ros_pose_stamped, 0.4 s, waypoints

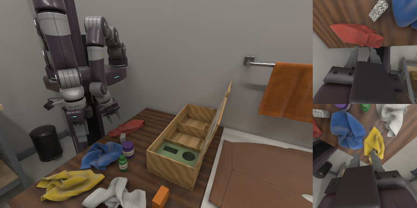R 333 -319 191, 0 0 -100, 71 -70 0, 36. L 238 -68 112, -6 37 -93, -46 -83 -30, 39. Base. Camera 813 -585 532, -46 79 -41, 87 50 -1
right_pose: {position: {x: 0.3333, y: -0.3187, z: 0.1906}, orientation: {x: -0.922, y: -0.387, z: -0.001, w: 0.001}}
right_gripper: {position: 0.0363}
left_pose: {position: {x: 0.2378, y: -0.0680, z: 0.1120}, orientation: {x: -0.954, y: 0.228, z: 0.075, w: 0.177}}
left_gripper: {position: 0.0385}
base: {forward: 0.0000, left: 0.0000, turn_left: 0.000}

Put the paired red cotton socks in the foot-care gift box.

right_pose: {position: {x: 0.3332, y: -0.3187, z: 0.1907}, orientation: {x: -0.922, y: -0.387, z: -0.001, w: 0.000}}
left_pose: {position: {x: 0.2380, y: -0.0699, z: 0.1183}, orientation: {x: -0.956, y: 0.221, z: 0.083, w: 0.175}}
base: {forward: 0.0000, left: 0.0001, turn_left: 0.000}
